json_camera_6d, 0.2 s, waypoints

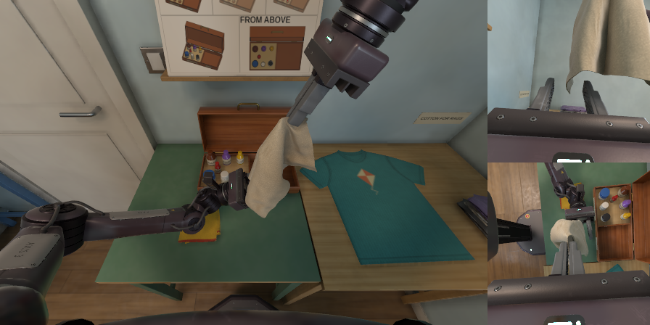R 86 -76 299, -37 62 69, 0 -74 67, 2. L 70 43 499, 86 -36 -35, 4 74 -67, 44. Base. Head 0 48. Camera 1432, 0 -67 -75
{"right": {"position": [0.086, -0.076, 0.299], "rotation": [-0.928, -0.245, -0.279, -0.004, -0.745, 0.667], "gripper": 0.002}, "left": {"position": [0.070, 0.043, 0.499], "rotation": [-0.503, -0.564, -0.655, 0.039, 0.743, -0.669], "gripper": 0.044}, "base": [0.000, 0.000, 0.000], "head": [0.000, 0.838]}

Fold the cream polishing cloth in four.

{"right": {"position": [0.086, -0.076, 0.299], "rotation": [-0.929, -0.245, -0.279, -0.004, -0.745, 0.667], "gripper": 0.001}, "left": {"position": [0.081, 0.038, 0.496], "rotation": [-0.502, -0.563, -0.657, 0.040, 0.743, -0.668], "gripper": 0.044}, "base": [0.000, 0.000, 0.000], "head": [0.000, 0.838]}
